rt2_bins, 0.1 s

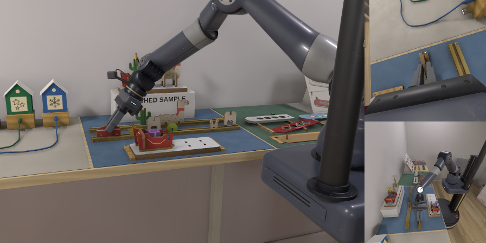R 517 486 40, 0 59 -80, 100 0 0, 10. Base. Camera -540 629 371, 90 -32 -28, -33 -94 3

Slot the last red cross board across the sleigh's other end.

0 128 128 128 128 128 128 255 128 128 128
